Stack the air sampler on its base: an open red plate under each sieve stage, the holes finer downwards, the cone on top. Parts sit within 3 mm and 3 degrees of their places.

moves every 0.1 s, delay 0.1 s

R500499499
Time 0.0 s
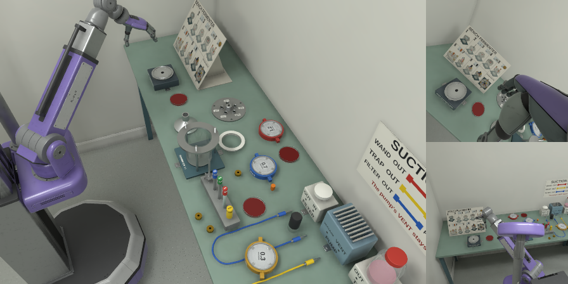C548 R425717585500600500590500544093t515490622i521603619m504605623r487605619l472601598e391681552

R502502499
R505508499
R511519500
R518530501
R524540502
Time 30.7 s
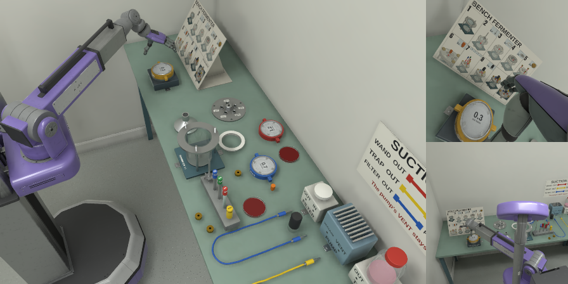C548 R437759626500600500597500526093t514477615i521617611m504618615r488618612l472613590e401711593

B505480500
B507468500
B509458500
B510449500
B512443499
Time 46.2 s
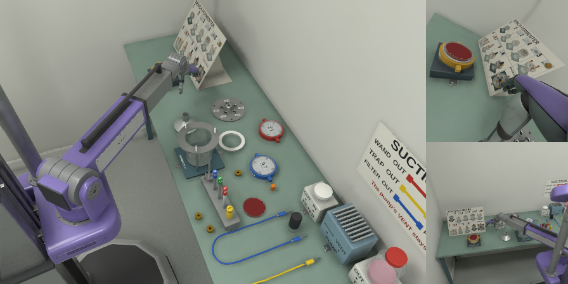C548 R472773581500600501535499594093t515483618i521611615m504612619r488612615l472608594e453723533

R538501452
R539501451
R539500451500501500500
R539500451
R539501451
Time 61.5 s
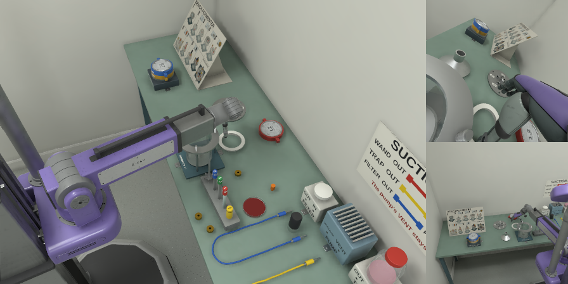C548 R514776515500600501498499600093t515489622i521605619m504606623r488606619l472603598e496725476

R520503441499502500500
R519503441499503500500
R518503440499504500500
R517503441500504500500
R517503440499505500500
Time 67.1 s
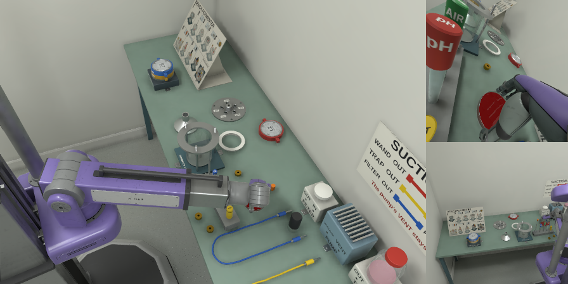C548 R536789437500600500519500598082t515499622i521596621m504597623r487593619l472592603e510736409

R491475555500493500500
R489482557501494500500
R487487559501495500500
R486490559501496500500
R485493559501497500500
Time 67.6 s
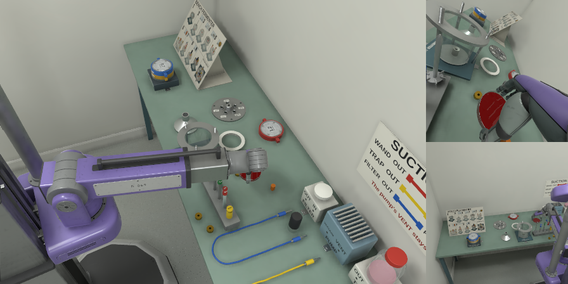C548 R532778463500600499507501600082t515499622i521596621m504597623r487593619l472592603e509727431

R483495559501498500500
R481495559501498500500
R480495557
R478495556501499500500
R476495556501499500500
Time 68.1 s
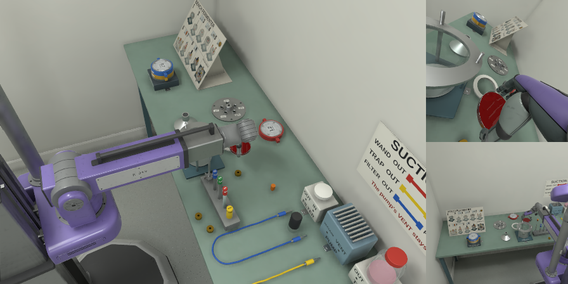C548 R524775492500600499503501600082t515499622i521596621m504597623r487593619l472592603e504724455

R473495555
R471495554
R470495552
R468495552
R466495551501501500500
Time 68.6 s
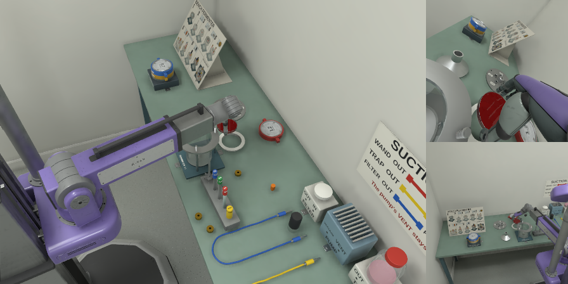C548 R512773520500600499502501600082t515499622i521596621m504597623r487593619l472592603e494723478

R465495550
R464495548501502500500
R463495548501502500500
R462495548501502500500
R463495548501502500500
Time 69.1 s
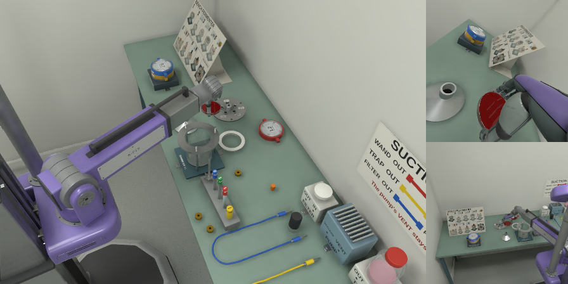C548 R495772545500600499504501600082t515499622i521596621m504597623r487593619l472592603e480721499

R463495548501502500500
R463495548501503500500
R463495549501503500500t498512501i499496501r501497501
R463495548501503500500
R463495548500503500500
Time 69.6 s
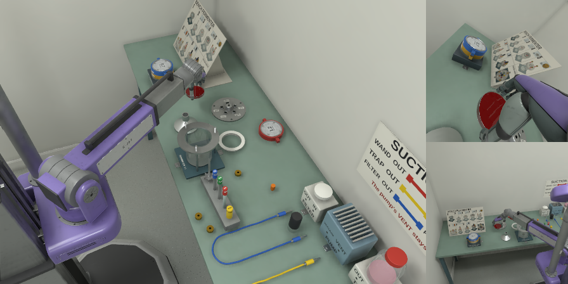C548 R477770569500600500509500600082t515499622i521596621m504597623r488593619l472592603e464720520

R462495548500503500500
R462495549501503500500t500512500r501498500
R463495548501504500500
R462496548501504501500
R462496547501504501500
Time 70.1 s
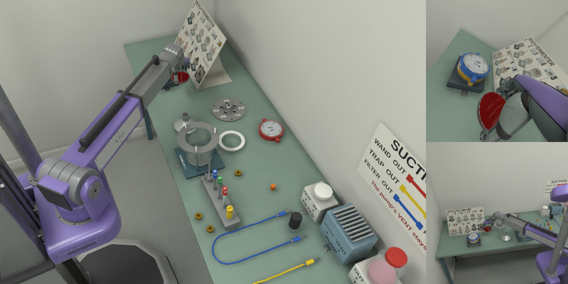C548 R459768594500600499514501599082t514499622i521596621m504597623r488593620l472592603e449718543

R463496547501503500500
R463497548501503500500
R465499545501504500500
R469501539501504500500
R479505526500503500500t501512501r500497500
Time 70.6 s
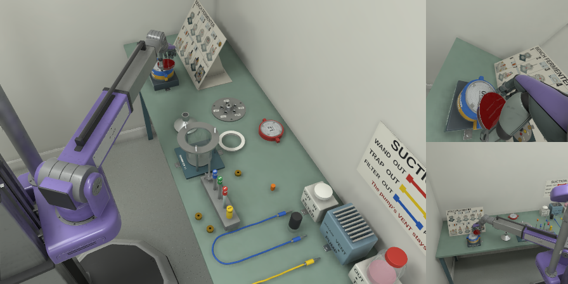C548 R441767618500600500520500598082t514499622i521596621m504597623r488593619l472592603e433717565

R489508513500502500500
R496506504
hold
R500499499501500500500
hold
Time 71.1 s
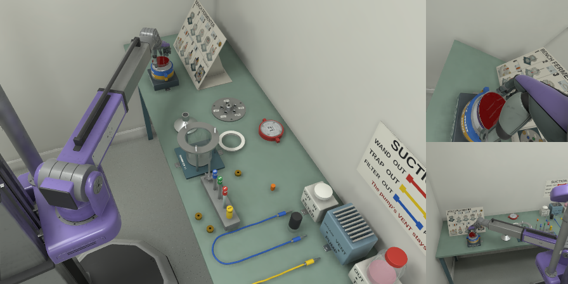C548 R435770625500600499524501597082t515499622i521596621m504597623r488593619l472592603e427720573

hold
R501502499
R502507499
R501509499
R501509499
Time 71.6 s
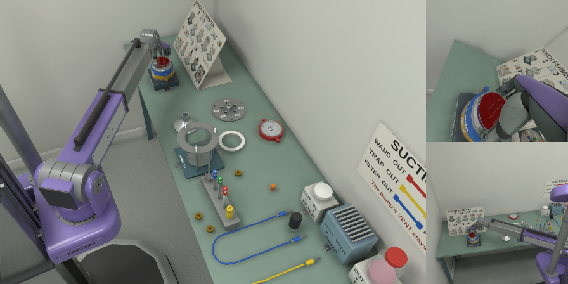C548 R436772625500600500524500597082t515499622i521596621m504597623r488593619l472592603e427721573

R500507499
R500505499
R500502499
hold
hold
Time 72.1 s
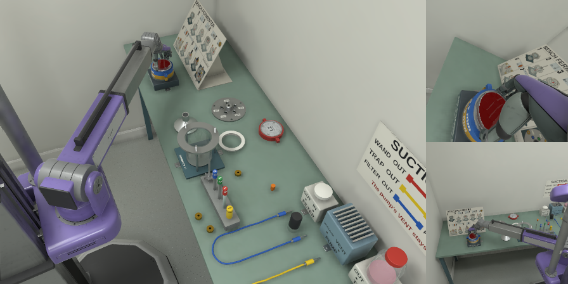C548 R436775626500600500524500597082t515499622i521596621m504597623r488593619l472592603e428724573

R500499499t500506500i500498500m500498500r500499500
R500498499t499500500i499500500m499500500r500501500
Rt500499500i500501500m500501500l500501500
R500497499t500499500r500501500l500501499
Rt500499500i500501500m501501500r500501500l500502499
Rt500499500i500501500m500502500r500502500l500502499
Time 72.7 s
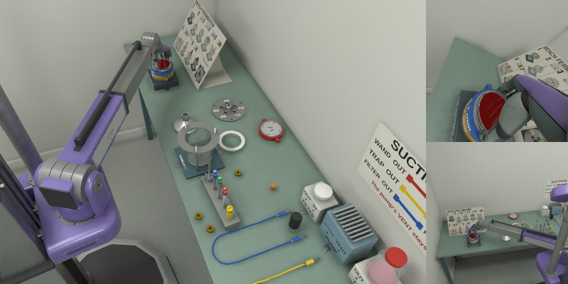C548 R436775626500600500524500597085t515497622i521597621m503598623r488594619l472593603e428724573

Rt500495500i500504499m500505500r500505500l500506497
Rt500492500i500507498m500508500r500511500l500510495
Rr500511500l500510495
Rt500496499m500503499l500509494
hold
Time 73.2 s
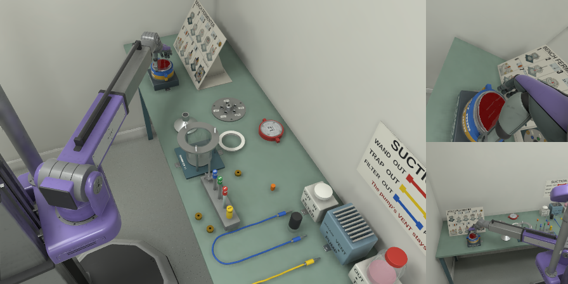C548 R436775625500600500524500597093t515490622i521603619m504605623r487604620l472603598e428724573

Rl499503498
hold
R500498498l500499500
Rl500498501
hold
Rl500498502
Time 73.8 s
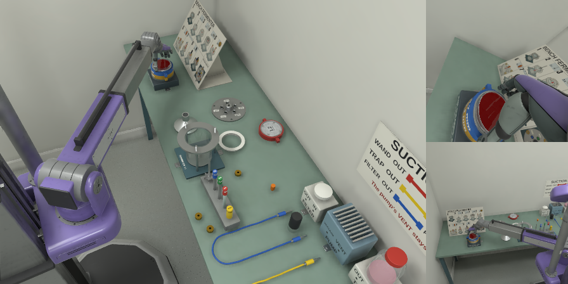C548 R436774625500600500524500597093t515489621i521604619m504606622r487607619l472607595e428724572

Rl500498502
Rl500497502
R500497499
R500491499e499493501
R500482499e499484501
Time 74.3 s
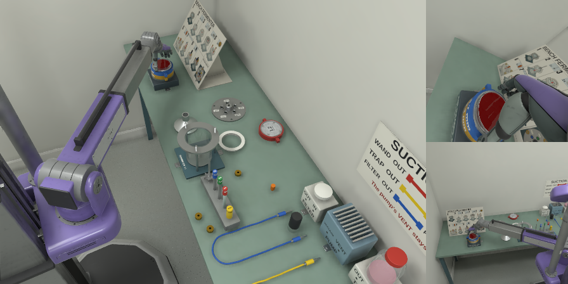C548 R436774625500600500524500597093t515489621i521604619m504606622r487607619l472603597e428724572

R500474498e499476501
R500470498l500499501e499472501
R500469499e499471501
R500473499l500500501e499475502
R500475499e499477502
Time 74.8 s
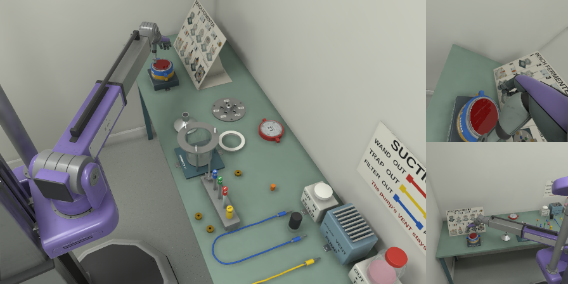C548 R436761625500600500524500597093t515489621i521604619m504606622r487607619l472602598e428712572

R500477499e499479501
R500479499e499481502
R500486499e499487501
hold
hold
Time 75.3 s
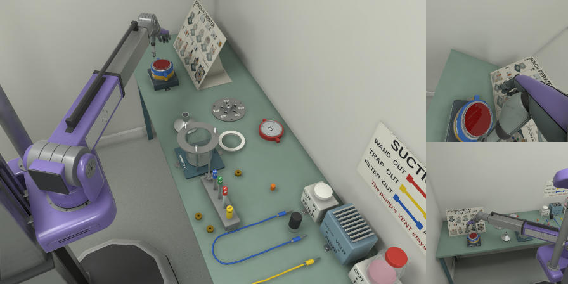C548 R436752625500600500524500597093t515489621i521604619m504606622r487607619l472602598e428702572

hold
hold
hold
R505499495t500498499i500502498m500502499r500503498l500502498
R512501491500501500500t500495497i500506496m500506497r500505497l500504497
R523504483t500494497r500506497
